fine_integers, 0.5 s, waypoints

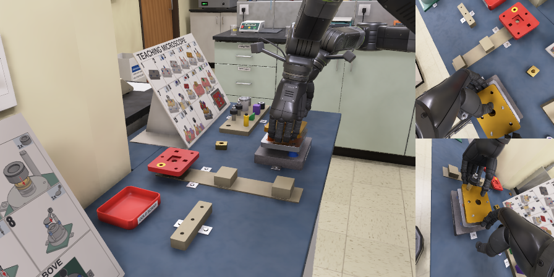R 415 -100 83, 0 0 -100, 65 76 0, 39, tips 15 19 124, 23 72 125, 6 74 125, -10 40 66, -22 39 59. L 437 42 94, 14 -52 -84, -5 -85 52, 37, tips 15 -21 124, 20 -73 125, 4 -73 125, -13 -73 122, -27 -75 109. Base. Camera 264 906 439, 36 -84 -40, -92 -38 -2
41536,-9995,8273,-10860,-29460,-65,3897,1485,1929,12430,2331,7217,12495,572,7434,12528,-994,4004,6577,-2152,3886,5927,43736,4163,9421,25804,-87,2036,3679,1533,-2118,12429,2043,-7308,12504,396,-7285,12498,-1271,-7342,12160,-2727,-7483,10935,0,0,0

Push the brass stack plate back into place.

41473,-9471,8267,-10804,-29465,-65,4321,1478,1946,12428,2533,8108,12601,575,7429,12531,-996,4008,6593,-2130,3886,5928,43745,4249,9533,25796,-85,2033,3500,1530,-2126,12430,2013,-6953,12430,400,-7161,12512,-1313,-7192,12146,-2719,-7469,10934,17,-63,-4
